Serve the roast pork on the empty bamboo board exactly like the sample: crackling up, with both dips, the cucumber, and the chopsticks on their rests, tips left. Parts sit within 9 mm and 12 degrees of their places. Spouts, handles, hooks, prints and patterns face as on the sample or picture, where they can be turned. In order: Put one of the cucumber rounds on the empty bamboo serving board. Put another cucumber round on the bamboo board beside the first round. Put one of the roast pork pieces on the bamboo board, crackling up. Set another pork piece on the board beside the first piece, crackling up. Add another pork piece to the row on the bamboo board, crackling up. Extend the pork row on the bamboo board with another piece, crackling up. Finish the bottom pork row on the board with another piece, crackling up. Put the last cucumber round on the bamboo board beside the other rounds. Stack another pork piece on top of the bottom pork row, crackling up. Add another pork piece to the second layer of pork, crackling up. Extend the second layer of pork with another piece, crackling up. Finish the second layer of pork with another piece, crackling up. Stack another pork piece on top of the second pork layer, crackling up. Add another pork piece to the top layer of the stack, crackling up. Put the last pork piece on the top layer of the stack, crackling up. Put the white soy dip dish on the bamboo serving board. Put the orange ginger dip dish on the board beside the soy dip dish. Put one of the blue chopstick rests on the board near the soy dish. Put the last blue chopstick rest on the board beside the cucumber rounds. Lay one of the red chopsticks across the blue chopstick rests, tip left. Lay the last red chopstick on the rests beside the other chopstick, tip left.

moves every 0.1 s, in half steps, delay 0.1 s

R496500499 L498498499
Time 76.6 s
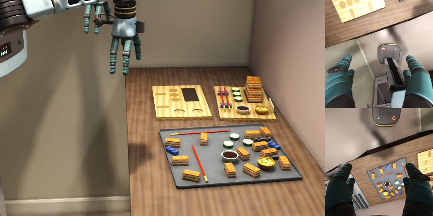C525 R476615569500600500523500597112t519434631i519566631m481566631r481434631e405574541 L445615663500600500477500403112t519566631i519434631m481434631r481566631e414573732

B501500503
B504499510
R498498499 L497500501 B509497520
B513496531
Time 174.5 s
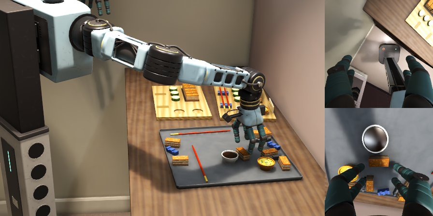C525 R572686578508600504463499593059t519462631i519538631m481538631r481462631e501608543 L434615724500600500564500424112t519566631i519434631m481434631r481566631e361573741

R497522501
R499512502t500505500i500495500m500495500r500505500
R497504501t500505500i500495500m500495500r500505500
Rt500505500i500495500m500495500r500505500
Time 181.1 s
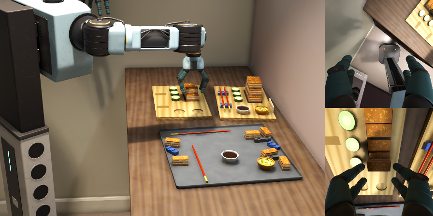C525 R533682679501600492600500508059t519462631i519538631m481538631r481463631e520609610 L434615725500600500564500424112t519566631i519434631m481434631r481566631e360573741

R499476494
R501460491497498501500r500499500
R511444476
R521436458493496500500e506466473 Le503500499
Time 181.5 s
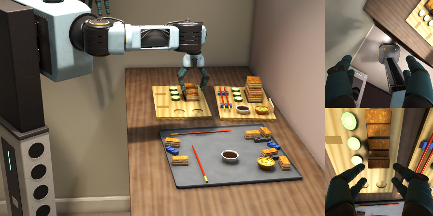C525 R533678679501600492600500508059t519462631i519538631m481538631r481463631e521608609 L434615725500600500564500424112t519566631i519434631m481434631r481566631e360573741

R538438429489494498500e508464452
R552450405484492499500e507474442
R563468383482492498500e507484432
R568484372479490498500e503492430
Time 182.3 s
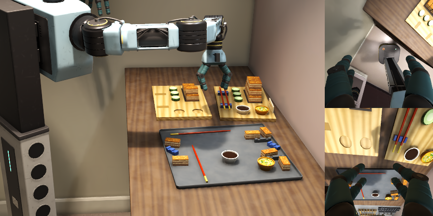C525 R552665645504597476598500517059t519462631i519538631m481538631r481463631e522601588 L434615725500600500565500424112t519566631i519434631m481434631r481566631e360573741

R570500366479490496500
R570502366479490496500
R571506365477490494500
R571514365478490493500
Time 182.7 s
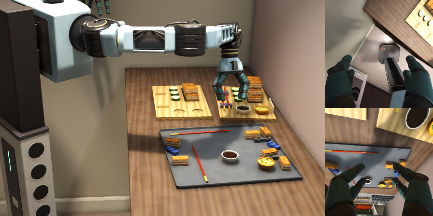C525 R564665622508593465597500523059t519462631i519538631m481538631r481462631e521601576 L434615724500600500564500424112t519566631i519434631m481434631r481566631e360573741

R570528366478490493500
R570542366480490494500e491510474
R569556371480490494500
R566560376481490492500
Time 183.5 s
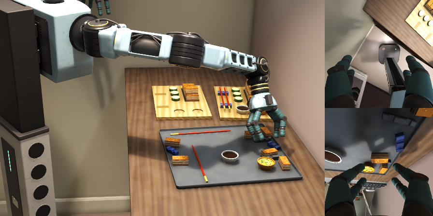C525 R588680578518582446594501534059t519462631i519538631m481538631r481462631e518607568 L434615724500600500565500424112t519566631i519434631m481434631r481566631e360573741

R506506487
hold
hold
hold
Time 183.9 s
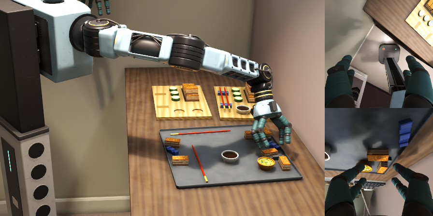C525 R591682574520581445594501535059t519462631i519538631m481538631r481462631e518608568 L434615724500600500565500424112t519566631i519434631m481434631r481566631e360573741

hold
hold
R494498501
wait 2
R497498501
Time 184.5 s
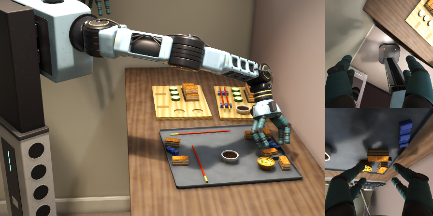C525 R590682574520581445594501535059t519462631i519538631m481538631r481462631e518608568 L434615724500600500564500424112t519566631i519434631m481434631r481566631e360573741

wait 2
R496508499
R494518498
R496528499499502497500
R497530498t500505500i500494500m500495500r500505500
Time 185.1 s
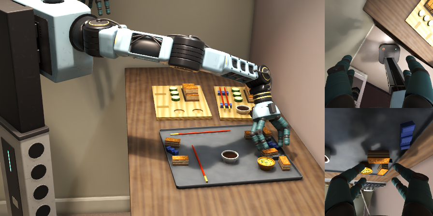C525 R590684574520581445594500535059t519462631i519538631m481538631r481462631e518609568 L434615724500600500564500424112t519566631i519434631m481434631r481566631e360573741

R497524498i500490500
R497512501t500505500i500495500
R497504501t500505500i500495500m500495500r500505500
Rt500505500i500497500m500495500r500505500
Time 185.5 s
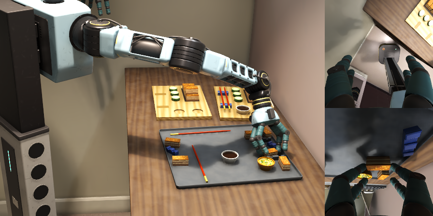C525 R590689574521581444594500534048t519467631i519531632m481534631r481467632e519611570 L434615724500600500565500424112t519566631i519434631m481434631r481566631e360573741

Rt500502499i500497499m500497499r500503499
Rt500504499i500491498m500494499r500507499
Rt500504499i500489498m500493499
Rt500506499i500489498m500493499r500507499
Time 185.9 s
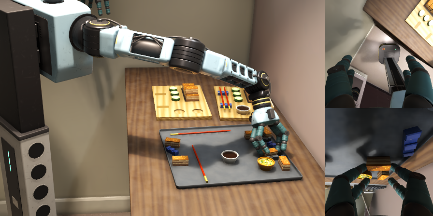C525 R590689574521581445594500534045t519469631i519530631m481528631r481472631e519611570 L434615724500600500565500424112t519566631i519434631m481434631r481566631e360573741

R497494501t500507499m500494499r500506499
R497490501r500504499
R496476502500498500500
R494460506500496500500t500506499m500501500r500500499
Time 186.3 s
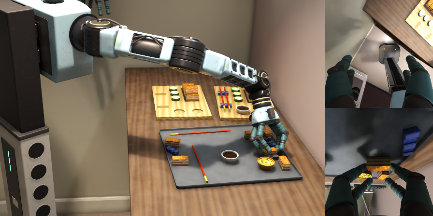C525 R590688574521581445594500535043t519469631i519529631m481522630r481478630e519610570 L434615724500600500564500424112t519566631i519434631m481434631r481566631e360573741

R486438517500486500500t500505499i500493499m500502500r500498500
R477422535500474500500t500504500i500494499m500504501r500496501
R463414562500456500500
R452416586500440500500i500492498m500501500r500499500
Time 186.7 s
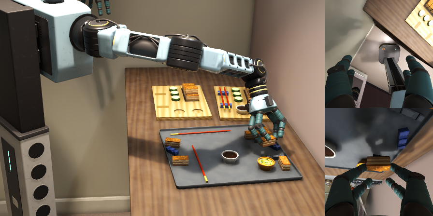C525 R588677578527581447589500545044t519469631i519529631m481524630r481476630e516607564 L434615724500600500565500424112t519566631i519434631m481434631r481566631e360573741

R443428604500428500500t500506499m500499500r500501500e474484456
R437444612500420500500i500492499e476490467
R436466618499416502500e483494474
R435482620499416502500t500505499e489500483
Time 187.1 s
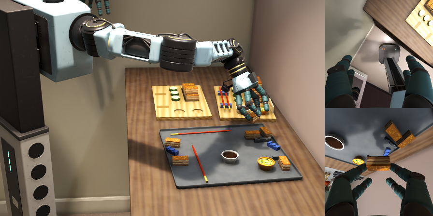C525 R579665597547581464561499579044t519470631i519529631m481524630r481476630e512604555 L434615724500600500565500424112t519566631i519434631m481434631r481566631e361573741

R435492620500414500500e493502493
R435498620502414501500t500504500i500493499m500501500r500499500e497500498
R435500620502414501500t500503500m500502500r500498500
R437500619501414503500i500494499
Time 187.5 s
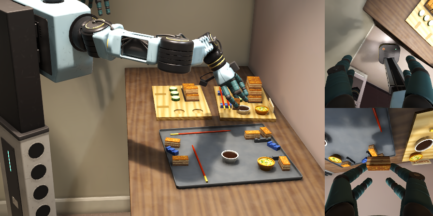C525 R568663619559580492514500599044t519470631i519530631m481524630r481476630e510604553 L434615724500600500564500424112t519566631i519434631m481434631r481566631e361573741

R437500619499414502500m500502500r500498500
R437500619502414501500t500504499i500493499r500499500
R437500619502412501500t500505499i500491499m500498500r500502500
R437500619502412501500t500506498i500490498m500496499r500503499
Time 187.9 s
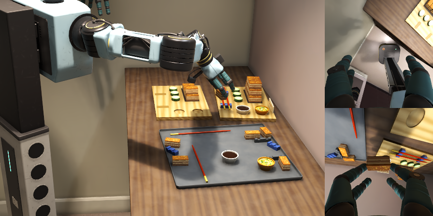C525 R557663641555581522462500593044t519469631i519530631m481526630r481475630e511604555 L434615724500600500564500424112t519566631i519434631m481434631r481566631e361573741

R439500620502412501500i500489498r500504499e523482544
R440500623502414501500t500506499i500490498
R441500622502414501500r500501500
R441502622502414501500i500491498m500501500
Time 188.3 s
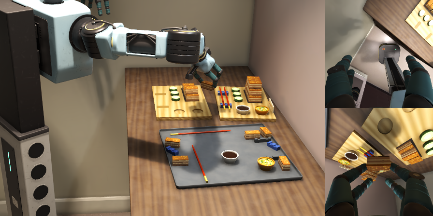C525 R546664663536581546421500561043t519470631i519529631m481522630r481478629e516601563 L434615724500600500564500424112t519566631i519434631m481434631r481566631e361573741

R443510618502416501500t500505499r500499500
R445518615503420499500i500492499r500498501
R452526598503430499500t500504500m500502501
R461526580503444499500
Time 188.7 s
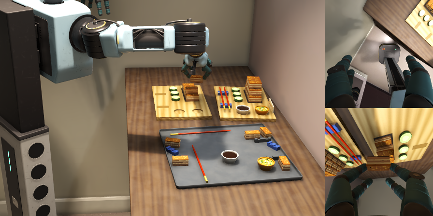C525 R536666684509581557401500515044t519470631i519529632m481523630r481477630e521600577 L434615725500600500564500424112t519566631i519434631m481434631r481566631e361573741

R473520552502464501500i500492498
R484512528502480501500
R493506510
Ri500494499r500499500
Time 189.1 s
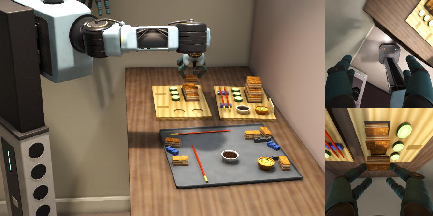C525 R531669693496581558400500493044t519469631i519529631m481525630r481476630e522603588 L434615725500600500564500424112t519566631i519434631m481434631r481566631e361573741

hold
hold
Ri500493499
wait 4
R498508499
R500520500e501504510
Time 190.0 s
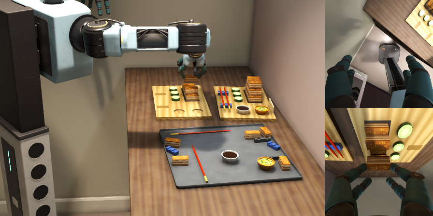C525 R531670694495581558400500493044t519469631i519529631m481525630r481475630e523603589 L434615725500600500565500424112t519566631i519434631m481434631r481566631e361573741

R502532501e501508513
R502540501e502514516
R500538500e501516513
R499532497e501512510
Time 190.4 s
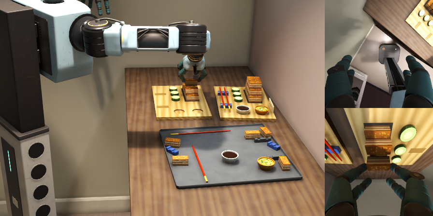C525 R532675694495581558400500493044t519469631i519529631m481525630r481475630e523605590 L434615725500600500564500424112t519566631i519434631m481434631r481566631e360573741

R499520497e499508504
R498510499t500503499i500495499
R498504499t500501500i500498500
Rt500499500i500501500m500501500r500499500
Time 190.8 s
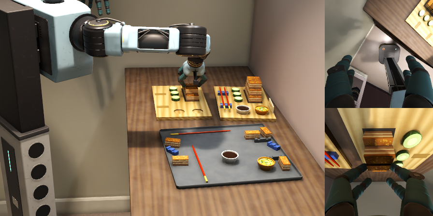C525 R532679694495581558400500493044t519469631i519529631m481525630r481475630e523606591 L434615725500600500564500424112t519566631i519434631m481434631r481566631e360573741

Rt500497500i500503500m500504500r500496500
Rt500495500i500505500m500506500r500494500
Rt500492500i500507500m500510501r500490501
Rt500497500i500505500m500509501
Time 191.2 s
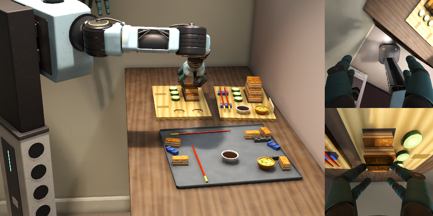C525 R532680694495581558400500493050t519466631i519532631m481527630r481472630e523607591 L434615725500600500565500424112t519566631i519434631m481434631r481566631e360573741

Rr500493501
Rr500496500
hold
hold
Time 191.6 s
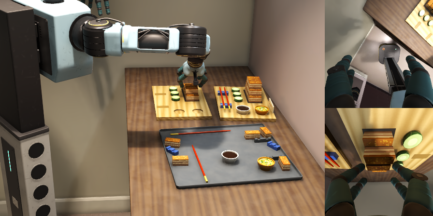C525 R532680694495581558400500493058t519463631i519537631m481536631r481463631e523607591 L434615725500600500565500424112t519566631i519434631m481434631r481566631e360573741

R498496499
R498490499
R499474497
R503460492500502500500m500501500
R513448477498510499500
